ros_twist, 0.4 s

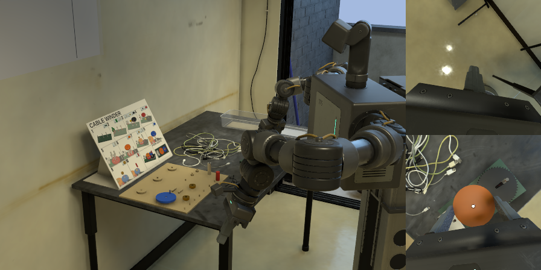R 140 -705 97, 14 -40 -91, -95 -31 -1, 89. L 507 291 202, 42 0 -91, 0 -100 0, 0. Base. Camera 699 1454 925, -11 -93 -34, -99 12 0

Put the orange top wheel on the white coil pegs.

right_twist: {linear: {x: -0.002, y: -0.001, z: -0.029}, angular: {x: 0.00, y: 0.00, z: 0.00}}
right_gripper: {position: 0.080}
left_twist: {linear: {x: 0.000, y: 0.000, z: 0.000}, angular: {x: 0.00, y: 0.00, z: 0.00}}
left_gripper: {position: 0.000}
cmd_vel: {linear: {x: 0.000, y: 0.000}, angular: {z: 0.000}}
